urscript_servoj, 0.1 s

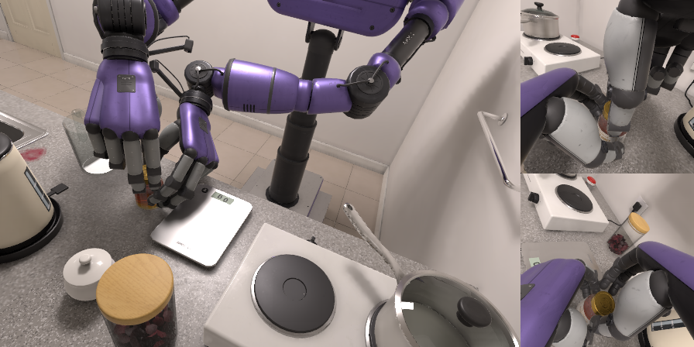R joints 55 25 -47 84 52 -71 2, 895 -168 1016, 0 0 -100, 79 61 0, 63, tips 26 37 218, 41 127 219, 11 126 220, -17 70 115, -37 69 104. L joints 57 -11 -82 64 -4 -92 151, 888 -167 952, 65 -29 -70, -46 -89 -5, 61, tips 26 -38 218, 41 -125 219, 11 -124 219, -17 -75 98, -39 -73 89. Torso joints 604. Camera 1314 234 1489, -74 -22 -63, -40 91 14
servoj([0.9673, 0.4429, -0.8149, 1.4690, 0.9051, -1.2475, 0.0366]) # right
rq_move(159) # right
set_thumb([0.026, 0.037, 0.218]) # right
set_index([0.041, 0.127, 0.219]) # right
set_middle([0.011, 0.126, 0.220]) # right
set_ring([-0.017, 0.070, 0.115]) # right
set_little([-0.037, 0.069, 0.104]) # right
servoj([1.0008, -0.1848, -1.4259, 1.1221, -0.0754, -1.6086, 2.6305]) # left
rq_move(163) # left
set_thumb([0.026, -0.038, 0.218]) # left
set_index([0.041, -0.125, 0.219]) # left
set_middle([0.011, -0.124, 0.219]) # left
set_ring([-0.017, -0.075, 0.098]) # left
set_little([-0.039, -0.073, 0.089]) # left
set_torso([0.604])

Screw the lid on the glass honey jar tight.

rq_move(174) # right
set_thumb([0.026, 0.043, 0.218]) # right
set_index([0.041, 0.122, 0.219]) # right
set_middle([0.011, 0.120, 0.220]) # right
servoj([1.0013, -0.1837, -1.4261, 1.1251, -0.0760, -1.6098, 2.6294]) # left
rq_move(185) # left
set_thumb([0.031, -0.072, 0.209]) # left
set_index([0.040, -0.110, 0.216]) # left
set_middle([0.010, -0.107, 0.214]) # left
set_ring([-0.018, -0.075, 0.098]) # left
set_little([-0.038, -0.073, 0.089]) # left
